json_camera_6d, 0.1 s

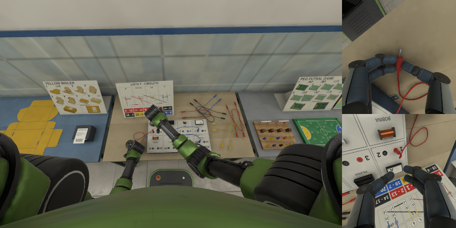R -105 73 938, -33 29 90, -94 -18 -29, 19, tips 0 -19 145, 12 18 146, -12 18 147. L -262 271 995, 0 46 89, -82 -51 27, 7, tips 0 12 128, 12 -12 130, -12 -11 130. Base. Head 0 62. Camera 1005, 0 -47 -88
{"right": {"position": [-0.105, 0.073, 0.938], "rotation": [-0.077, 0.941, -0.331, -0.939, -0.180, -0.292], "gripper": 0.019, "thumb": [0.000, -0.019, 0.145], "index": [0.012, 0.018, 0.146], "middle": [-0.012, 0.018, 0.147]}, "left": {"position": [-0.262, 0.271, 0.995], "rotation": [-0.577, 0.723, -0.381, -0.817, -0.512, 0.267], "gripper": 0.007, "thumb": [0.000, 0.012, 0.128], "index": [0.012, -0.012, 0.130], "middle": [-0.012, -0.011, 0.130]}, "base": [0.000, 0.000, 0.000], "head": [0.000, 1.082]}

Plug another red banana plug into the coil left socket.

{"right": {"position": [-0.106, 0.073, 0.939], "rotation": [-0.077, 0.940, -0.332, -0.939, -0.180, -0.292], "gripper": 0.020, "thumb": [0.000, -0.019, 0.145], "index": [0.012, 0.018, 0.146], "middle": [-0.012, 0.018, 0.147]}, "left": {"position": [-0.261, 0.271, 0.990], "rotation": [-0.577, 0.721, -0.384, -0.817, -0.508, 0.273], "gripper": 0.000, "thumb": [0.000, 0.007, 0.126], "index": [0.012, -0.008, 0.128], "middle": [-0.012, -0.006, 0.128]}, "base": [0.000, 0.000, 0.000], "head": [-0.001, 1.082]}
